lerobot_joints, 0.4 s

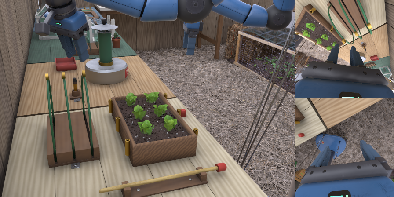R joints -2 -5 115 0 -107 162, 408 -205 181, 5 1 -100, 34 -94 1, 94. L joints 19 39 69 22 -113 -115, 619 320 285, 0 -36 -93, 97 -22 9, 36. Torso joints 830. Base. Camera 203 1004 522, 27 -86 -43, -95 -30 1
{"right_j1.pos": -1.6, "right_j2.pos": -5.1, "right_j3.pos": 115.1, "right_j4.pos": 0.4, "right_j5.pos": -107.1, "right_j6.pos": 161.9, "right_grip.pos": 100, "left_j1.pos": 18.9, "left_j2.pos": 38.6, "left_j3.pos": 68.9, "left_j4.pos": 21.5, "left_j5.pos": -112.9, "left_j6.pos": -115.0, "left_grip.pos": 39, "t1.pos": 830.5, "forward.pos": 0.0, "left.pos": 0.0, "turn_left.pos": 0.0}

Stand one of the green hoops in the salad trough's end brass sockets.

{"right_j1.pos": -1.6, "right_j2.pos": -5.1, "right_j3.pos": 115.1, "right_j4.pos": 0.4, "right_j5.pos": -107.1, "right_j6.pos": 161.9, "right_grip.pos": 100, "left_j1.pos": 22.5, "left_j2.pos": 34.8, "left_j3.pos": 73.4, "left_j4.pos": 28.4, "left_j5.pos": -111.9, "left_j6.pos": -100.2, "left_grip.pos": 39, "t1.pos": 830.5, "forward.pos": 0.0, "left.pos": 0.0, "turn_left.pos": 0.0}
